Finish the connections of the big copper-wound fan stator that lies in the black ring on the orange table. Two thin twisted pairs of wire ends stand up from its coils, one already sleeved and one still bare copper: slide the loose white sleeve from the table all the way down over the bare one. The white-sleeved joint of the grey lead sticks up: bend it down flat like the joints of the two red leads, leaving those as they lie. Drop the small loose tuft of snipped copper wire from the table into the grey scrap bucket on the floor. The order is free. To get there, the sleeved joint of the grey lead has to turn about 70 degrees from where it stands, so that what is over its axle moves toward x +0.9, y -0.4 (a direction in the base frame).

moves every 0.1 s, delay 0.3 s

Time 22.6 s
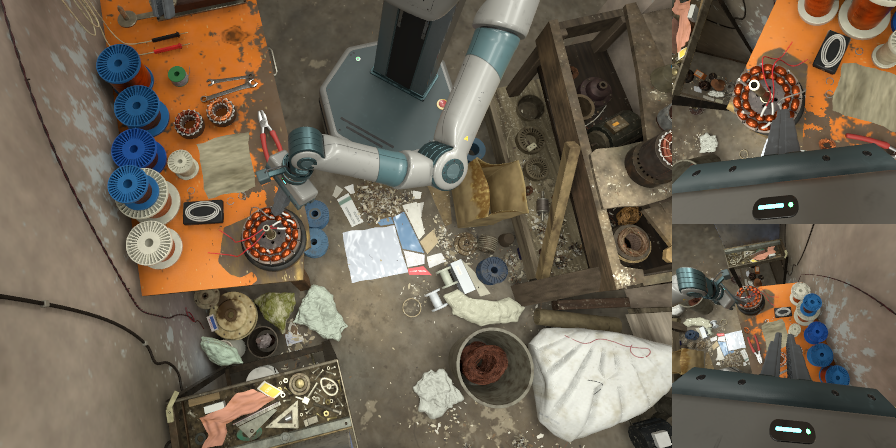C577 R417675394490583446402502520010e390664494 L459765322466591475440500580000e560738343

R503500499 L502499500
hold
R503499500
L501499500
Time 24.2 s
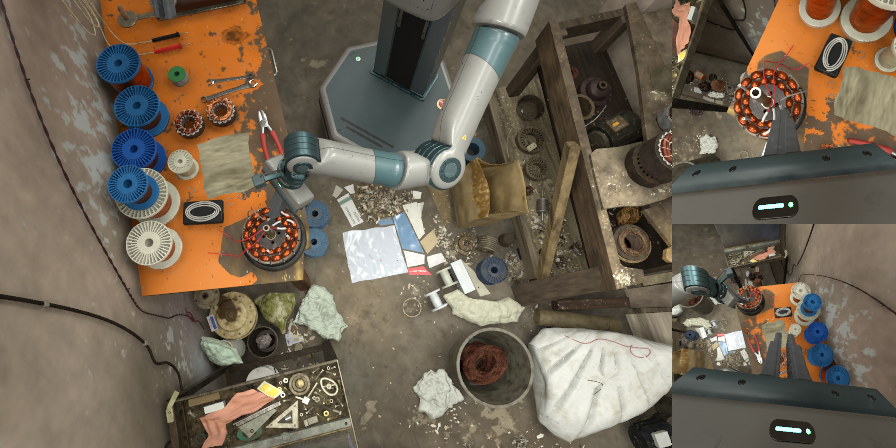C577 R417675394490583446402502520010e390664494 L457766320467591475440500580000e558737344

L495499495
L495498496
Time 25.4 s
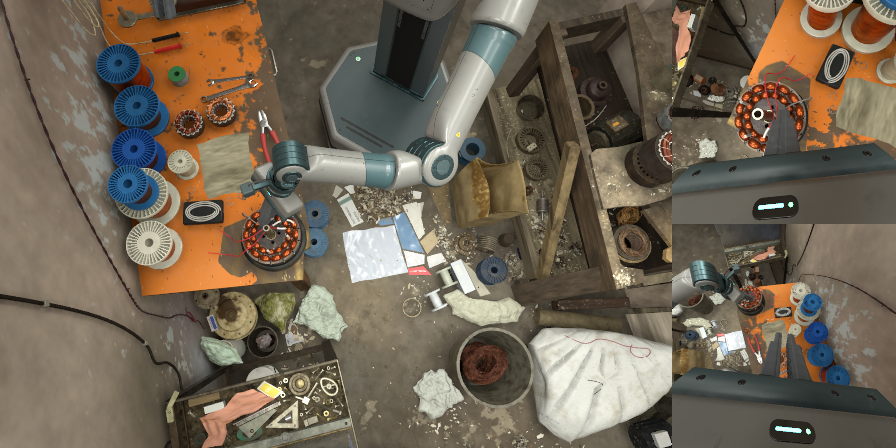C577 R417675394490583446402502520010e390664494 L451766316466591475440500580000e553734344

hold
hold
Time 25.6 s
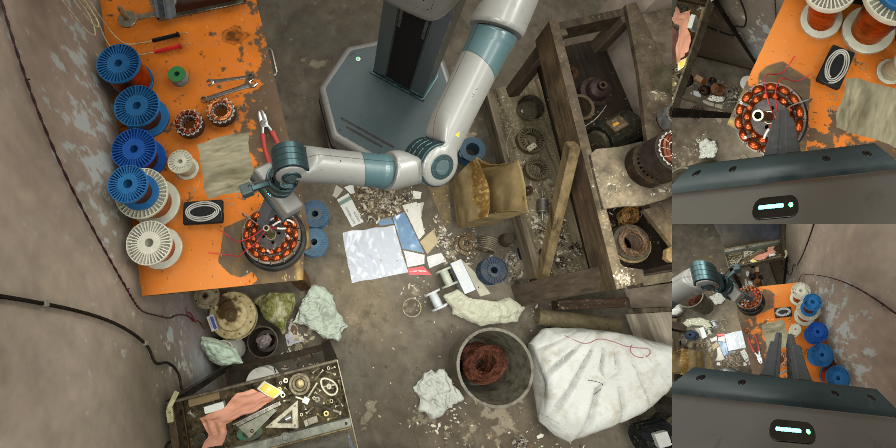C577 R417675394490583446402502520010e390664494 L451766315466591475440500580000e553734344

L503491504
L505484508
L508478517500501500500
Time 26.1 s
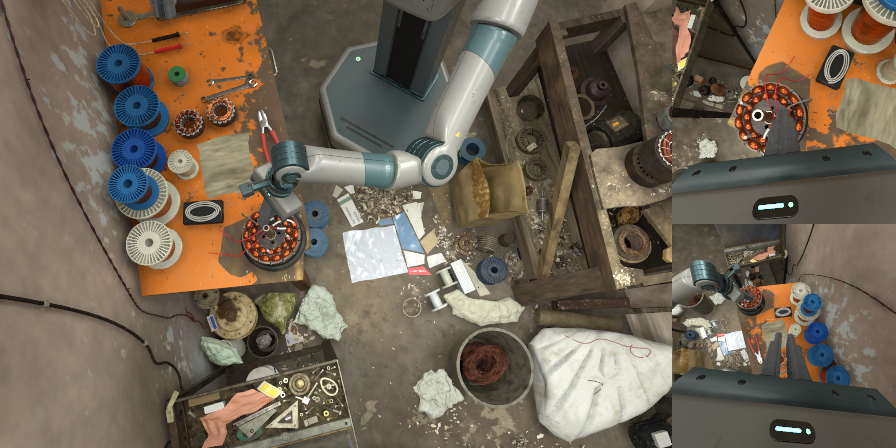C577 R417675394490583446402502520010e390664494 L451765316466591475440500580000e553734344

L513493549501504499540e508499496
L515502556501505499528e512496493
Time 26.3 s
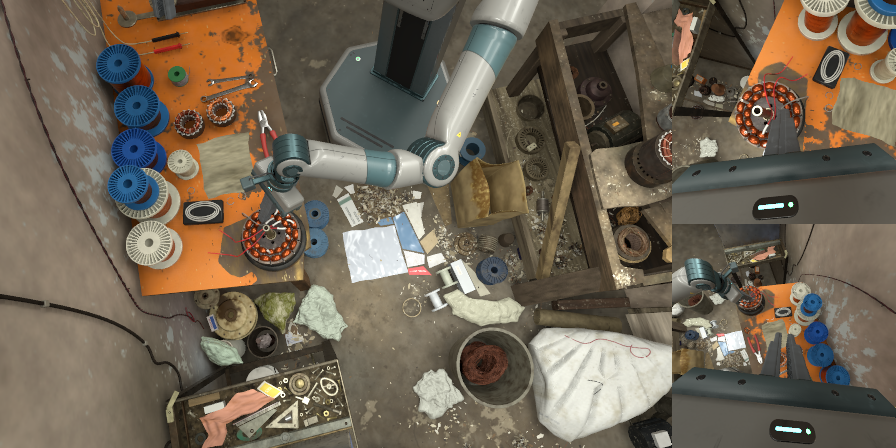C577 R417675394490583446402502520010e390664494 L452761319466590475441500581000e553733344

L515509558501505499500e510503497
L514521554501505499500
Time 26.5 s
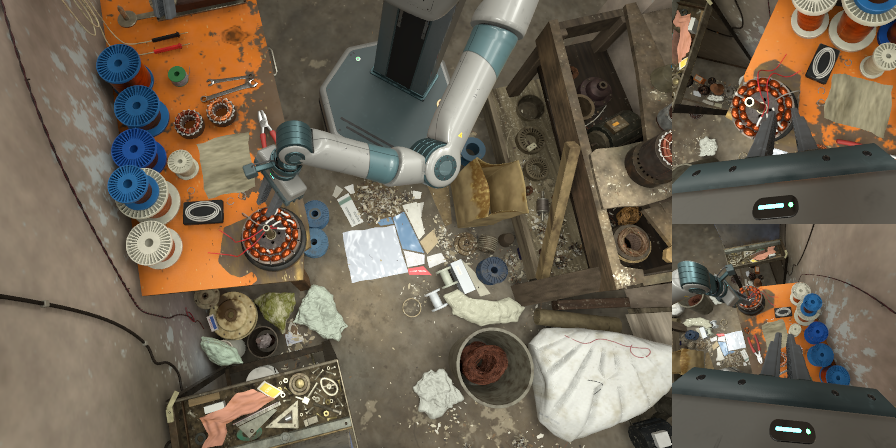C577 R417675394490583446402502520010e390664494 L454759325465591476442500581043e554733343

L513533547501504499500
L510543535501504499500
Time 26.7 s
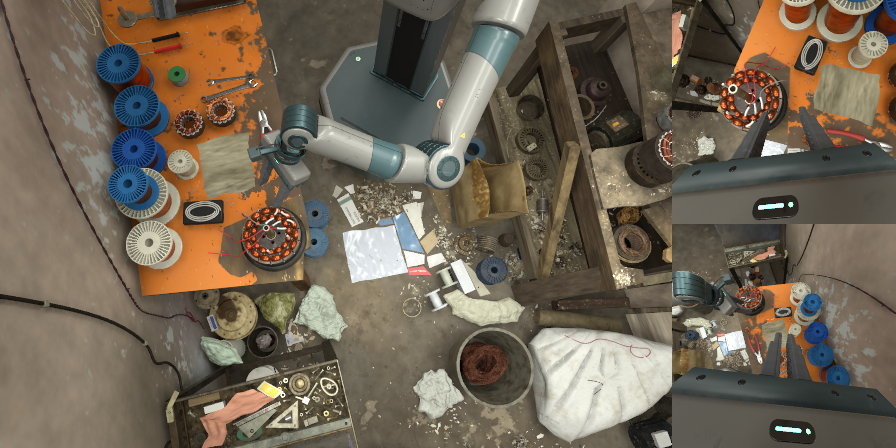C577 R417675394490583446402502520010e390664494 L456759335465591476444500583056e556733342

L507547525
L505541515501502499500
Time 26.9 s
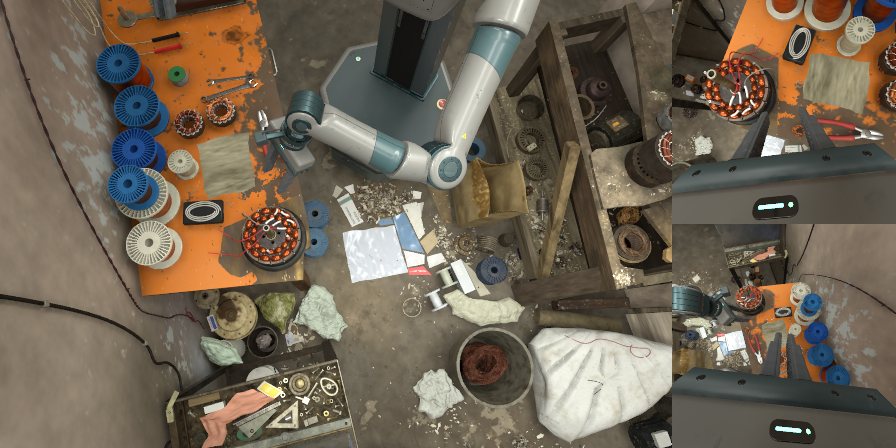C577 R417675394490583446402502520010e390664494 L458761342465591477446500584056e558734342

L503531510
L502517505
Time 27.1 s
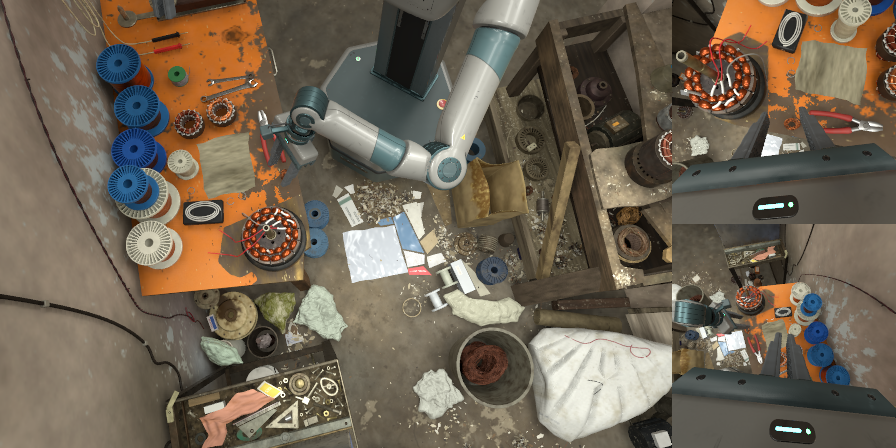C577 R417675394490583446402502520010e390664494 L460770350465591478448500586056e560739344

hold
L502501501
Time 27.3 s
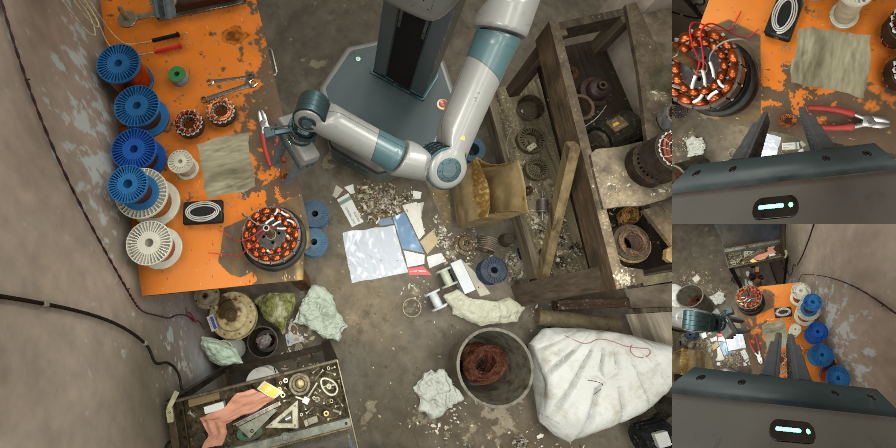C577 R417675394490583446402502520010e390664494 L460776352465591479449500586056e561744345

hold
hold
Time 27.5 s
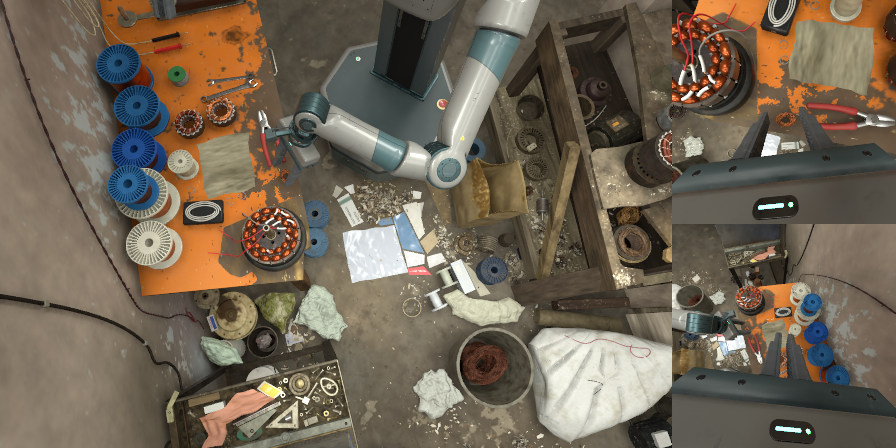C577 R417675394490583446402502520010e390664494 L461781353465591480449500586056e562746346

L501503501
L501508501
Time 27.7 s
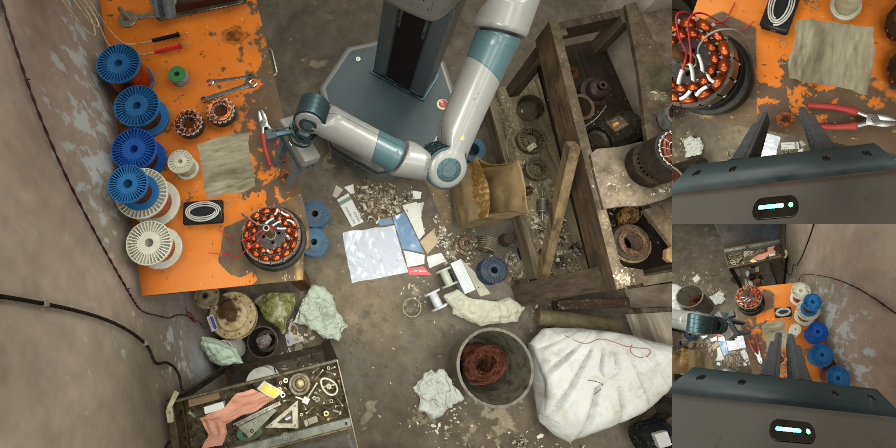C577 R417675394490583446402502520010e390664494 L461781353465591480449500586056e562746347

L501512501
L501513500500501501500
L501513500
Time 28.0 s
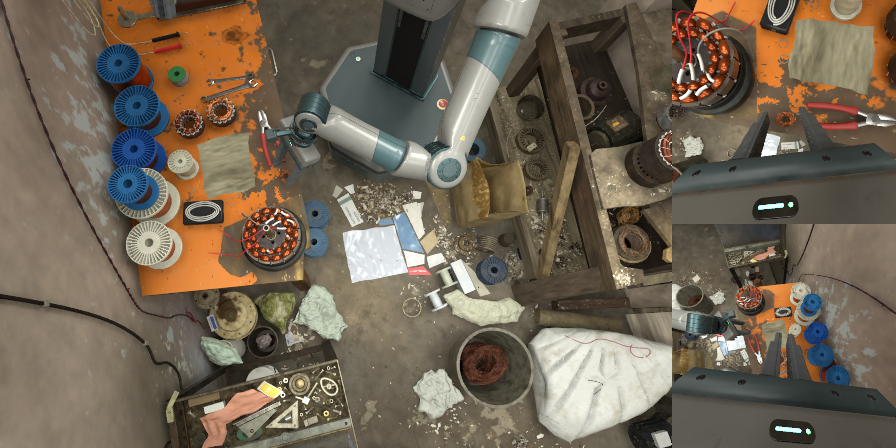C577 R417675394490583446402502520010e390664494 L461781353465591480449500586056e562746347

L501513501
L501509501500500500500
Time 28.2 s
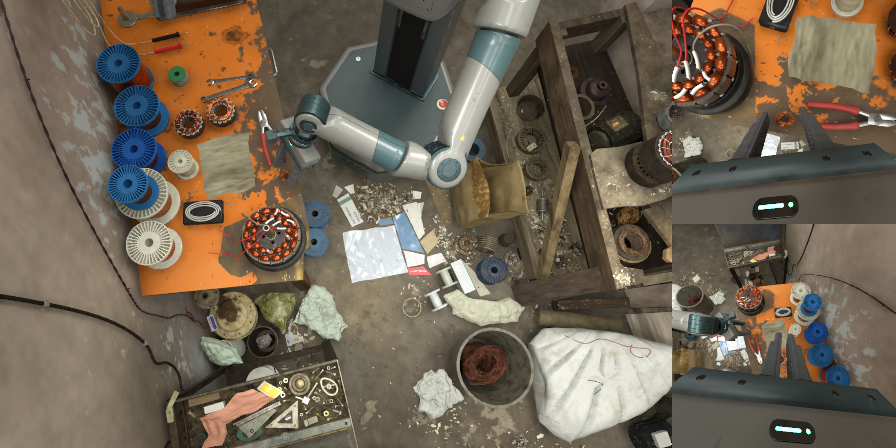C577 R417675394490583446402502520010e390664494 L461783353465592480449500586056e563747347

hold
hold
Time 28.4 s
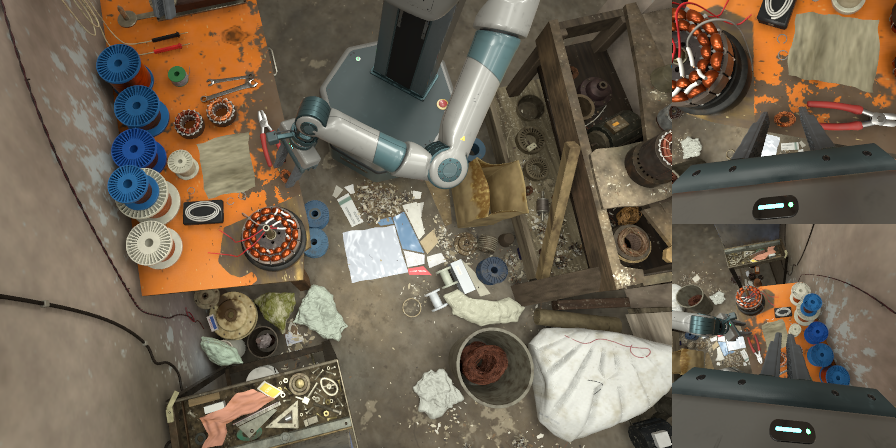C577 R417675394490583446402502520010e390664494 L461786353465591480450500587056e564748347

L501499500500500500460
L501499500500500500460
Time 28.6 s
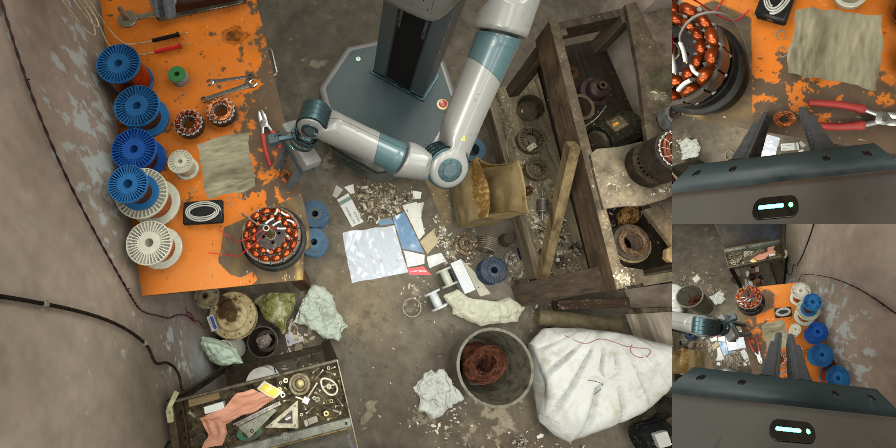C577 R417675394490583446402502520010e390664494 L461788353465591480450500587056e564749348

L501498500500500500460
L501498500500500500490
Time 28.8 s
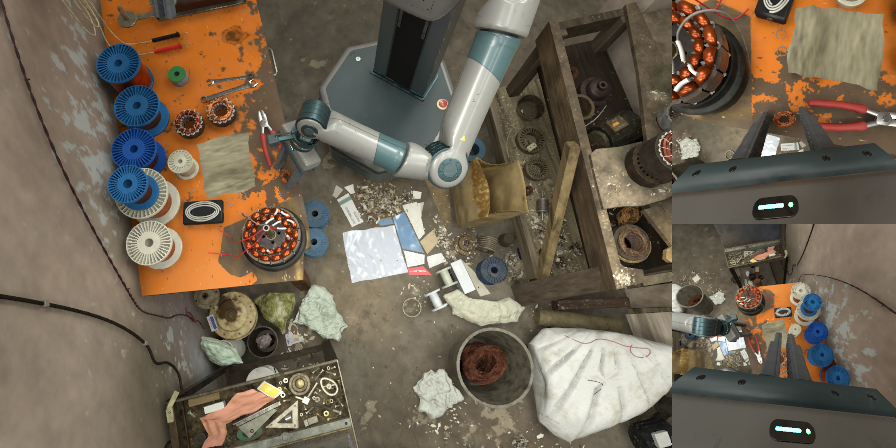C577 R417675394490583446402502520010e390664494 L461788353465591480450500587056e564749348

L501498500500500500490
L501499500500500501490
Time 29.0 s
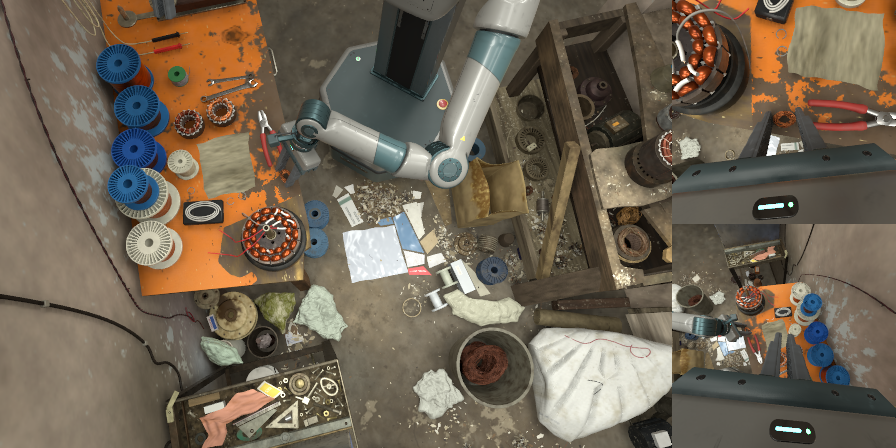C577 R417675394490583446402502520010e390664494 L461788353465591480450500587043e564749348

hold
hold
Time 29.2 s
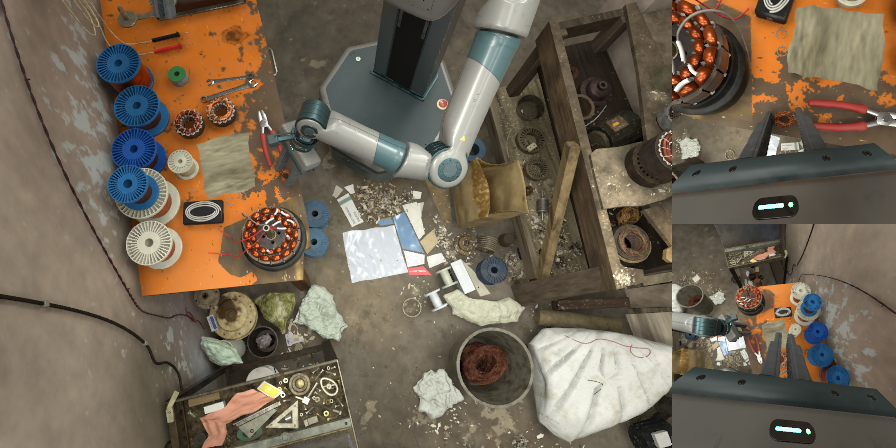C577 R417675394490583446402502520010e390664494 L461788353465591480450500587042e564749348

hold
hold
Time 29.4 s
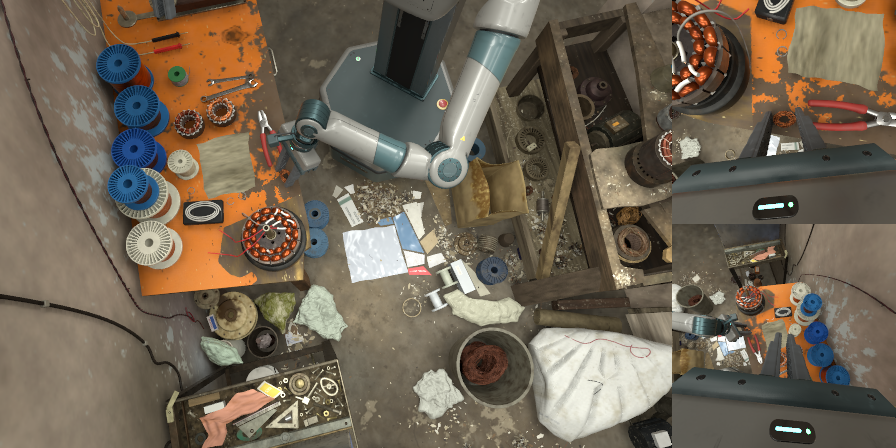C577 R417675394490583446402502520010e390664494 L461788353465591480450500587042e564749348

hold
L502489502
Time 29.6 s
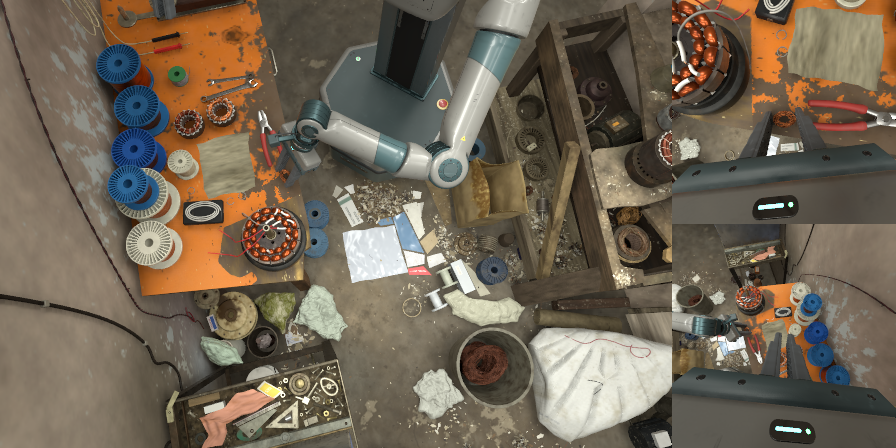C577 R417675394490583446402502520010e390664494 L461788353464591480450499587042e564750348

L504476503
L508458502
L515449499500499499500
L527451487500496500500e512471479
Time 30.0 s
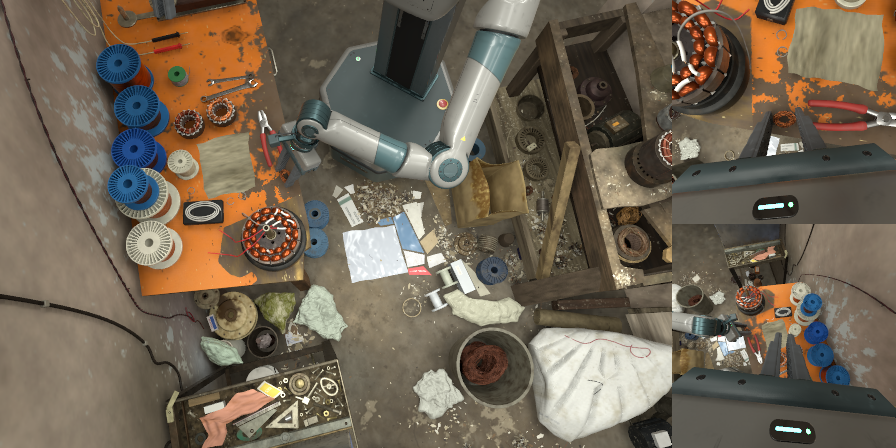C577 R417675394490583446402502520010e390664494 L461788353464591480450499587042e564749348

Re500498501 L539460474499493500500e528468474
L549473462499490500500
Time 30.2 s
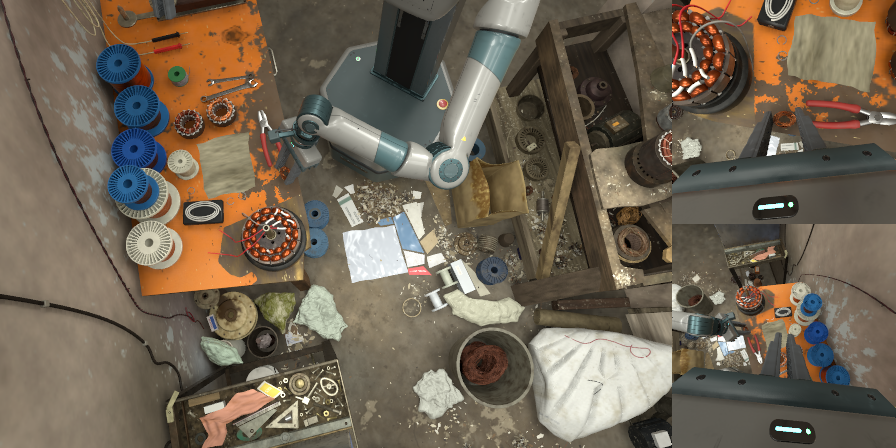C577 R417675394490583446402502520010e390664494 L461782354464591480450499587042e564747347

L554484457500489500500
L556494455499489500500
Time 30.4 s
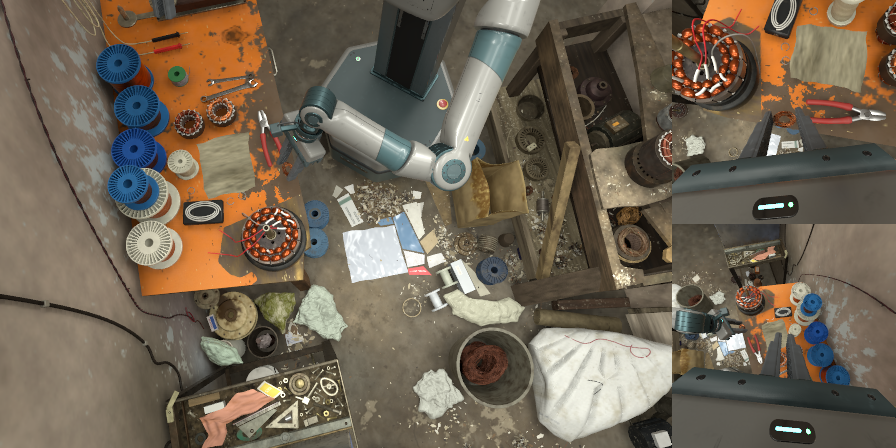C577 R417675394490583445402502520010e390664494 L465773353464591479449500586042e564742344

L556500455498489501500
L556506455497489501500
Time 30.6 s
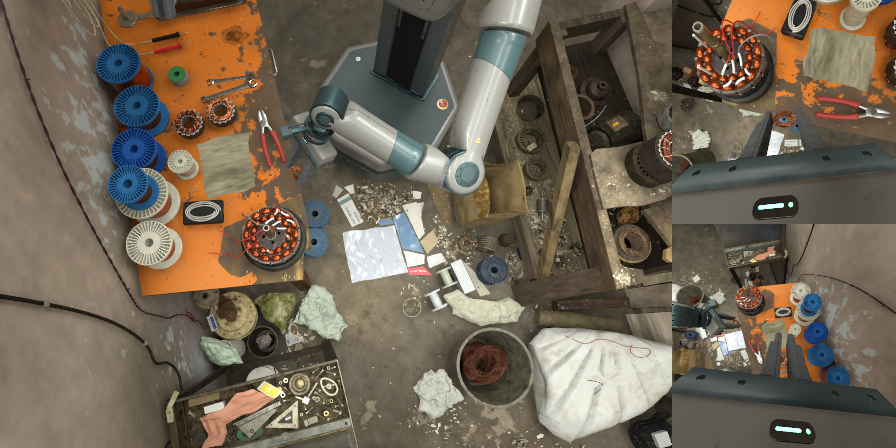C577 R417675394490583445402502520010e390663494 L472767347465591476444500583042e571737339

L557509455496488501500
L557512456496488501500
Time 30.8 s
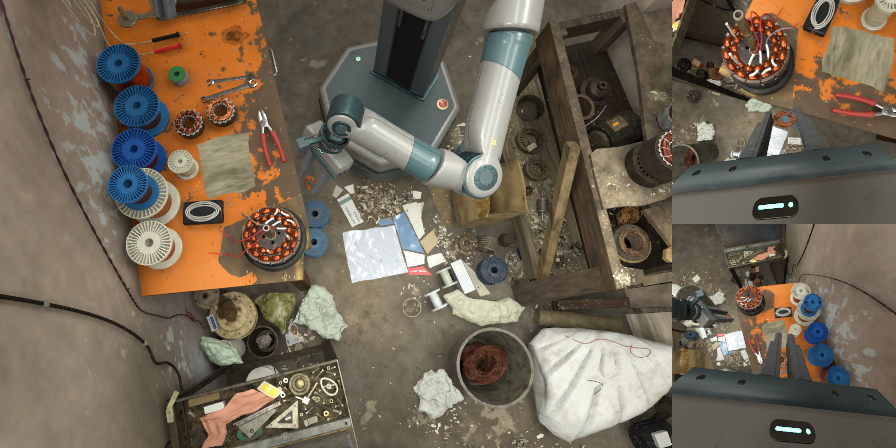C577 R418675394490583446402502520010e390663495 L482766339467591474439500579042e581736336

L557515457496488501500
L556516457495489501500
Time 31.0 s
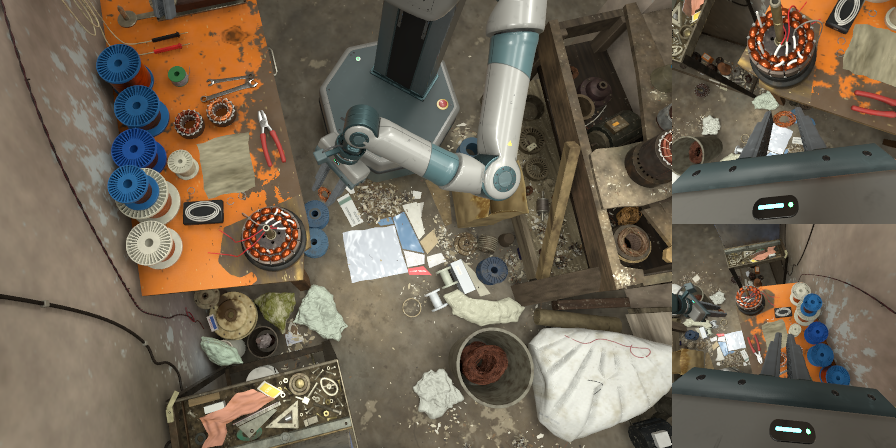C577 R417675394490583446402502520010e390663495 L491767331468590471434501575042e591736335

L556516457495489501500
L556516457495489501500
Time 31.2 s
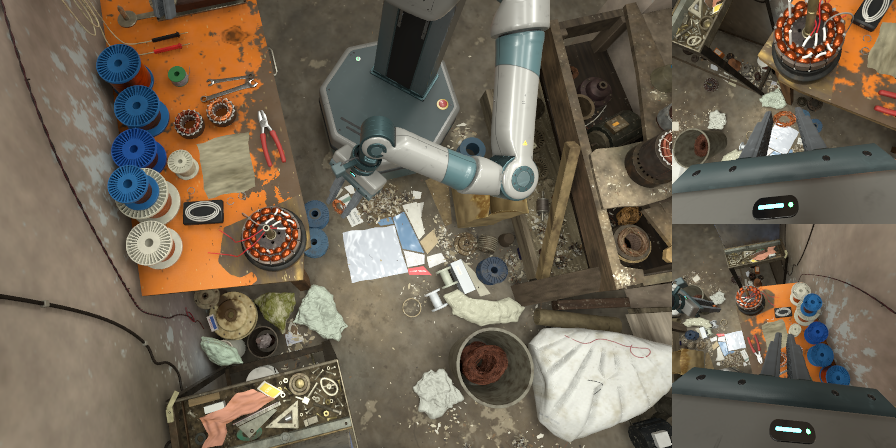C577 R417675394490583445402502520010e390663495 L500769323469589467429502570042e601736335

L556516457496489502500
L556516457496489502500
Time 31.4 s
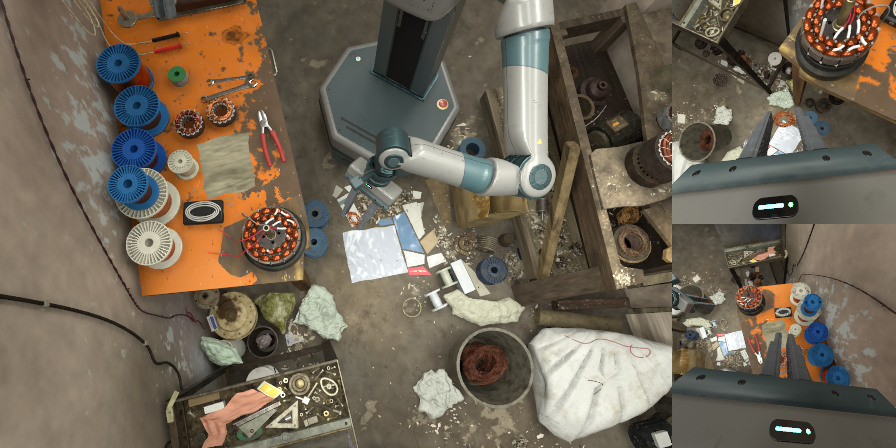C577 R418675394490583445402502520010e390663495 L510772316471588463424503565042e610737336

L556517458496489501500
L556516457495489501500e540492513
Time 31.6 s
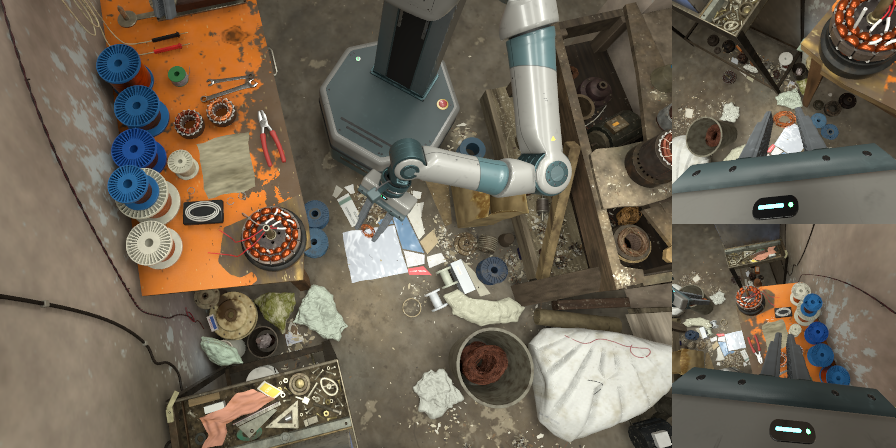C577 R418675394490583446402502520010e390663495 L519774308473587458420504560042e620736338

L556516458495489501500
L556515457495489501500
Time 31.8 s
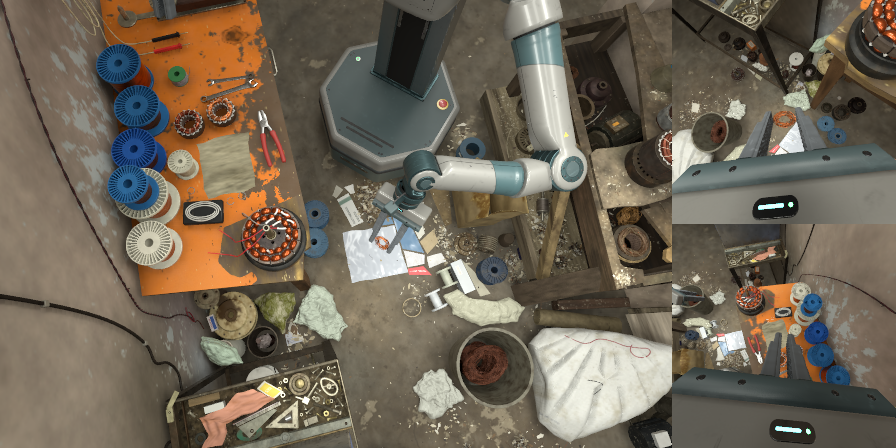C577 R418675394490583446402502520010e390663495 L528777301475586455416504555042e628736341

L556516458496489502500
L556516458496489502500
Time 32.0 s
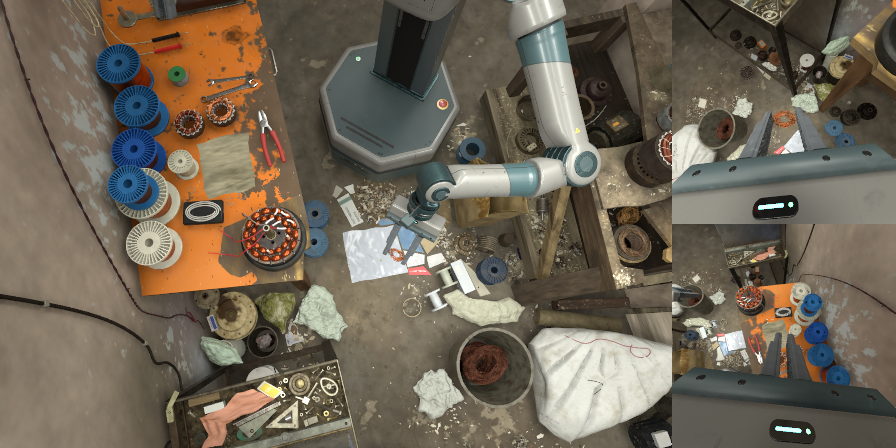C577 R418675394490583446402502520010e390663495 L538780293478585452413505549042e635735343

L556516458495489502500
L556515458495489501500
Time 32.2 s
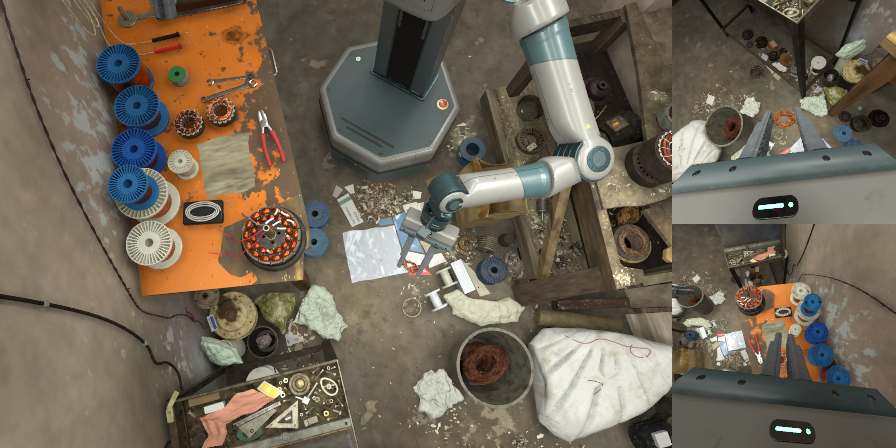C577 R418675394490583446402502520010e390663495 L547783285480583448410506543042e642733345

L556515458495488501500e516495509
L556515458495488501500
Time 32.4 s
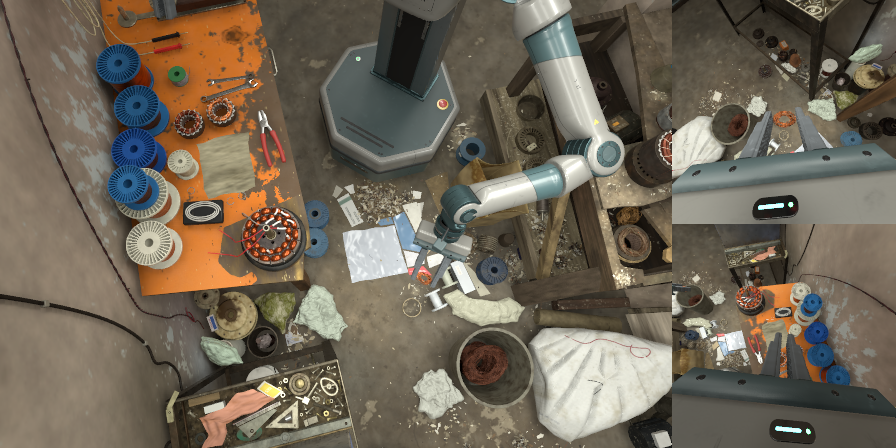C577 R418675394490583446402502520010e390663495 L554786280482582446408505539042e647732348

L556516459495489501500
L557516459496489501500
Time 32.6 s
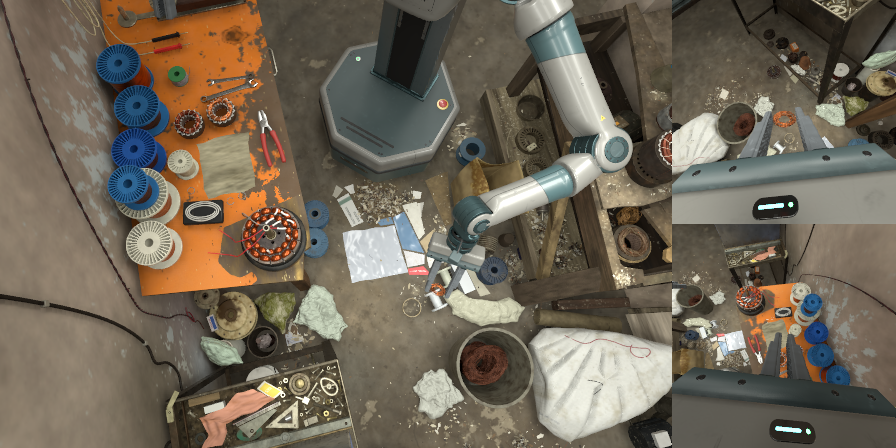C577 R418675394490583446402502520010e390663495 L564789272485580443406505532042e651731350

L556516459496489501500
L556515459496489501500
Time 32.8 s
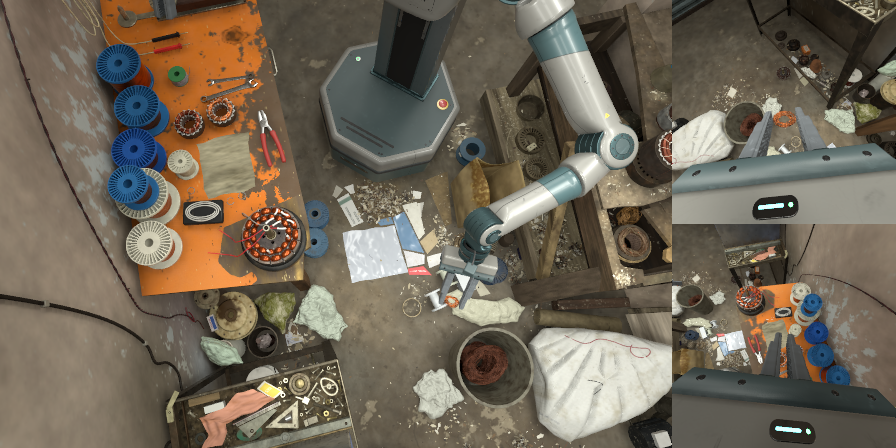C577 R418675394490583446402502520010e390663495 L575792263489578439403505524042e653730351

R500499501 L556515459495489501500
L556515459495489501500
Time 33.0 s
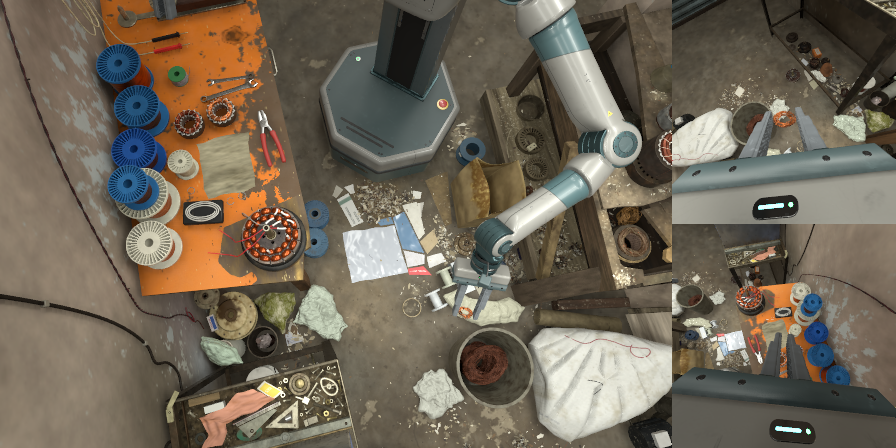C577 R418675394490583446402502520010e390663495 L585795256493577437402505518042e655730352

L556516459495489501500e488507495
L555516459495488501500
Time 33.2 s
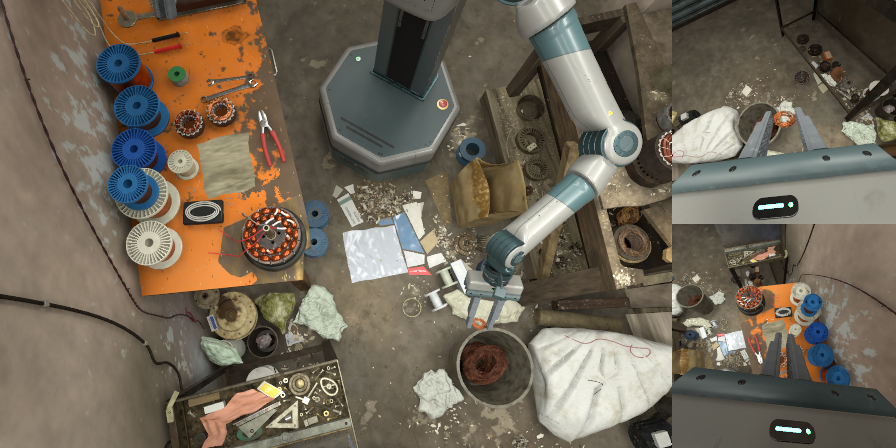C577 R418675394490583446402502520010e390663495 L595798248496576435401505511042e655731353

L555515459495488501500
L554515460495489501500
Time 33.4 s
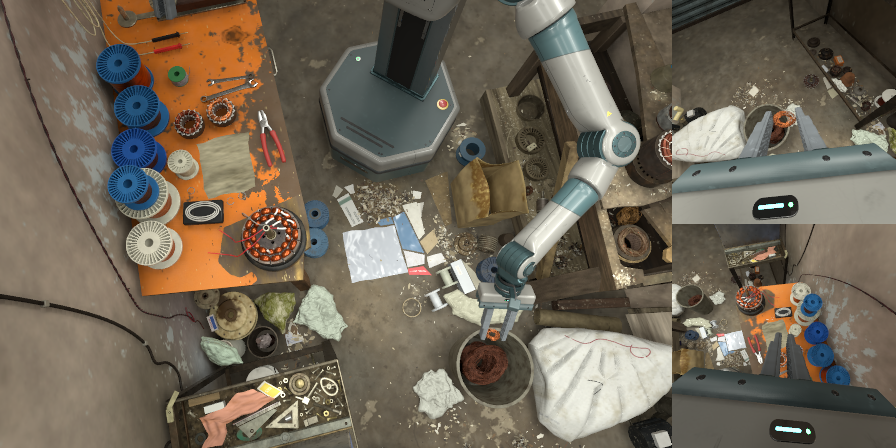C577 R418675394490583446402502520010e390663495 L604801241500574433400504505042e655732353

L553514462495489501500
L545512467496491501500
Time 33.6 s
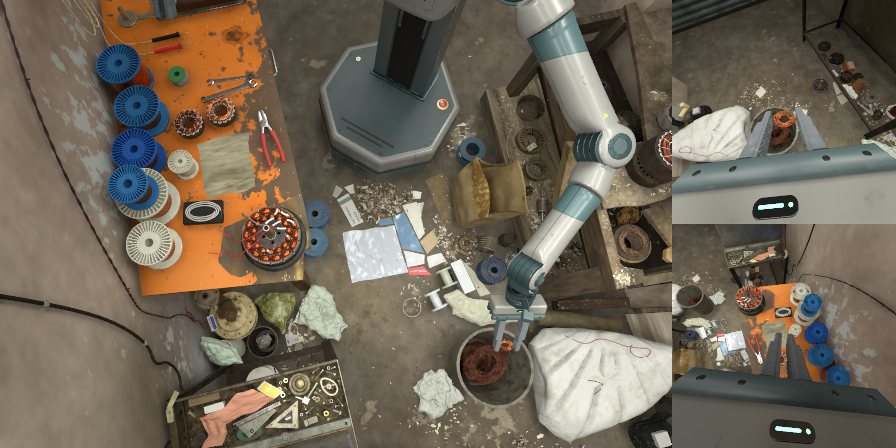C577 R418675394490583446402502520010e390663495 L614804234504572431400503498042e652733352

L536509474497492501500
L521505485
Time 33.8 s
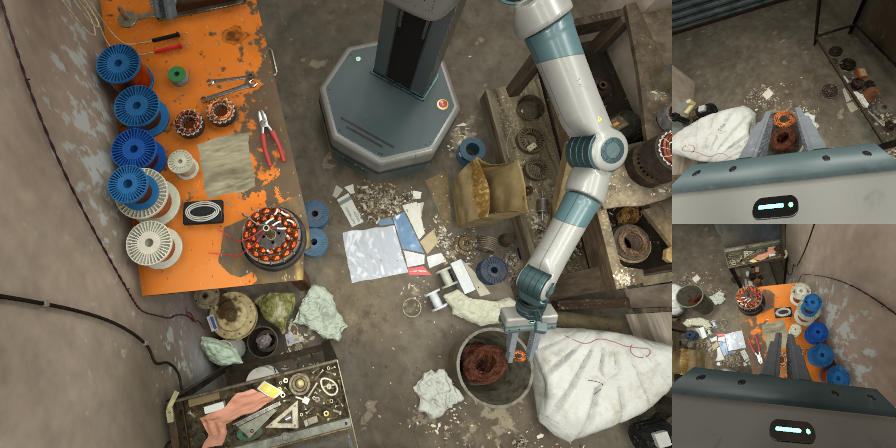C577 R418675394490583446402502520010e390663495 L623807226508571430400502491042e648735350

L509501493
hold
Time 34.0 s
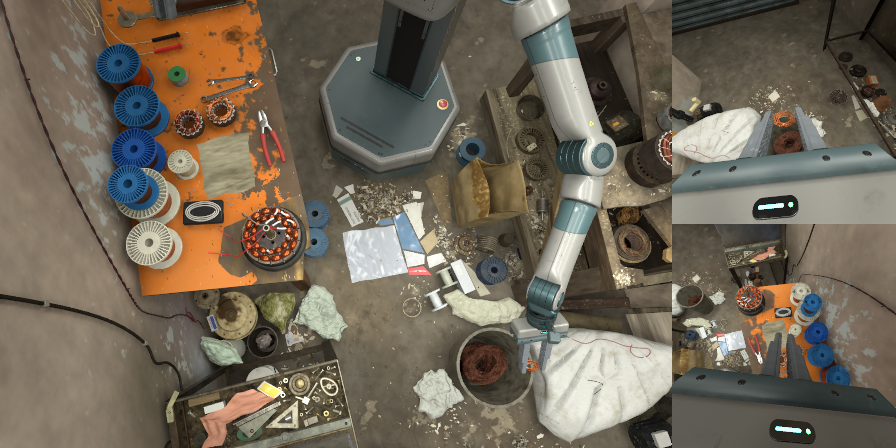C577 R418675394490583446402502520010e390663495 L630809221510569429401501487042e643736347

hold
hold
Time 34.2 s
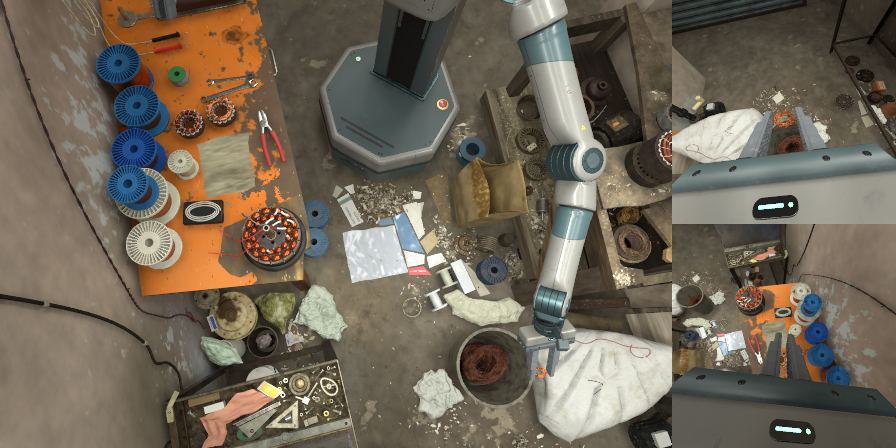C577 R418675394490583446402501520010e390663495 L636811217513569428402500482042e637737345

L499498502
hold
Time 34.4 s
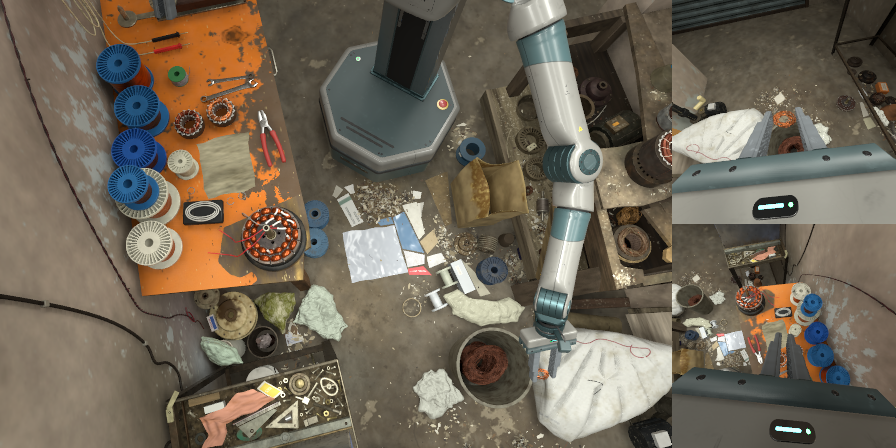C577 R418675394490583446402502520010e390663495 L638811216514568428402500481042e636737344

R500500501 L500499502
R500503501e500505499 L500502501e497503498
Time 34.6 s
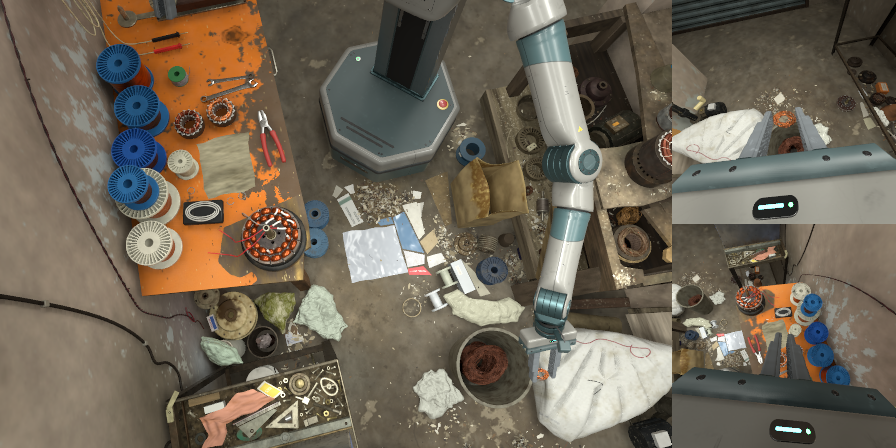C577 R418675394490583446402501520010e390663495 L637811216514568428402500481042e636737344

R500508501e500510499 L500507501e497508498
R500514502e500515499 L499512501e497514498
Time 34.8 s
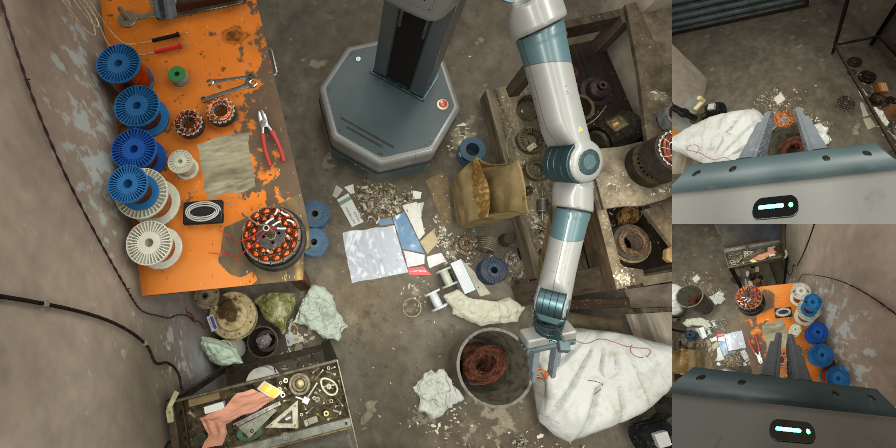C577 R418675394490583446402502520010e390663495 L637811216514568428402500481042e636737345

R500518502e500520499 L499517501e497520499
R500523502e500525499 L499522501e496525499
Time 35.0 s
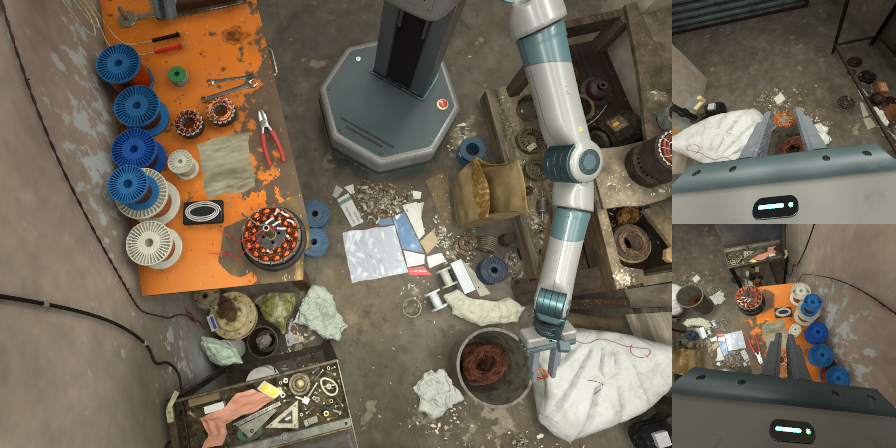C577 R418675394490583446402502520010e390663495 L637811216514568428402500481042e636737344

R500528501e499529499 L500527501e495528499
R500532501e499531500 L500531501e492530498
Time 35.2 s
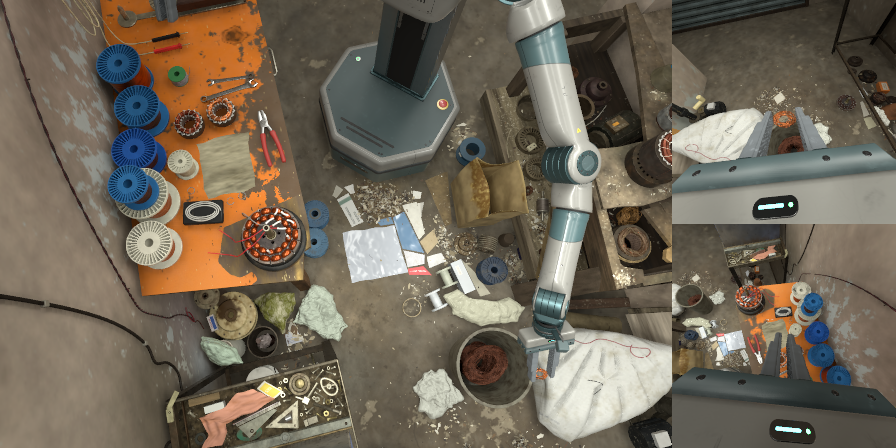C577 R418677394490583446402502520010e390665495 L637814216514568428402500481042e636739344

R500530501e499530500 L500529501e494529498
R500529502e499529499 L500528501e495529499
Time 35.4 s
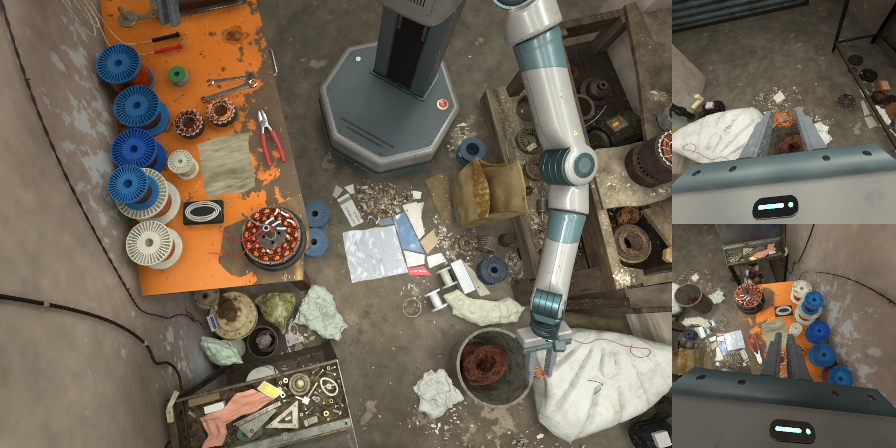C577 R418681394490583446402502520010e390669495 L637817216514568428402500481042e636743344

R500528502e500529499 L501527502e496528499
R500526501e500528499 L500525502e497527499
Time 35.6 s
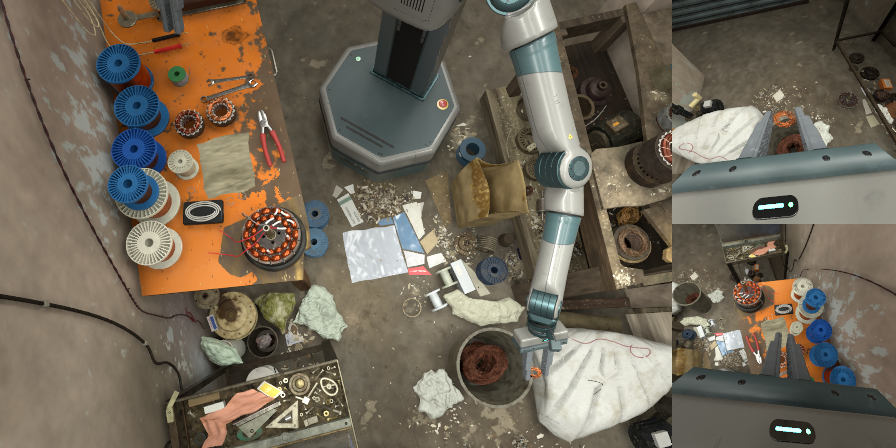C577 R418687394490583446402502520010e390674495 L637823216514568428402500481042e635748344

R500524501e500526498 L500523501e498526499
R500526501e500527499 L500525501e497527499
